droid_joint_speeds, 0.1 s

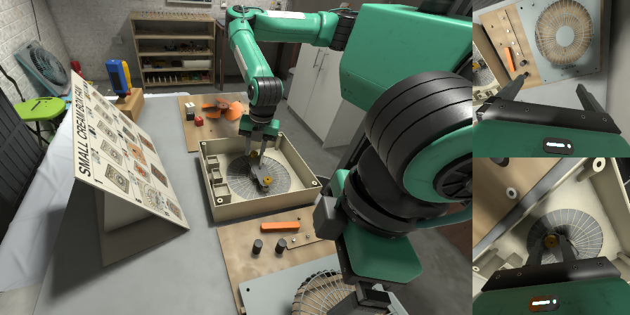R joints 91 23 -103 100 -92 78 -154, 549 -38 855, 0 0 -100, -78 63 0, 35. L joints 94 46 -83 78 90 -100 -3, 687 351 1015, 0 1 -100, 57 82 1, 110. Torso joints 585. Base. Camera 874 393 1302, -39 -64 -66, -89 45 8

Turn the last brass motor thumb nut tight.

[-0.04, 0.01, 0.05, 0.00, -0.02, 0.04, 2.06, 0.81, 0.00, 0.00, 0.00, 0.00, 0.00, 0.00, 0.00, 0.00, 0.000, 0.000, 0.000, 0.00]
